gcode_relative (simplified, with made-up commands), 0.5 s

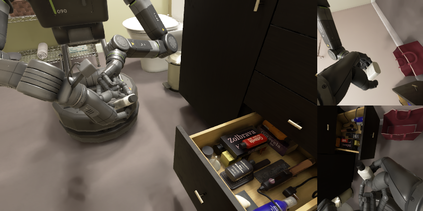R 624 86 580, -64 68 -35, 62 20 -76, 19, tips 15 32 124, 24 66 125, 6 66 125, -10 42 56, -22 42 51. L 594 80 559, 84 30 -44, -36 93 -6, 56, tips 15 -11 124, 24 -82 125, 7 -82 125, -10 -40 65, -21 -39 60. Camera 1069 29 920, -73 27 -63, 36 93 -1

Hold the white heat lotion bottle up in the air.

T1 G91 G1 X0.0 Y0.0 Z0.0 A0.0 B0.0 C0.0 S4.1
T2 G91 G1 X-20.8 Y-11.0 Z4.2 A3.1 B0.7 C-3.3 S55.6
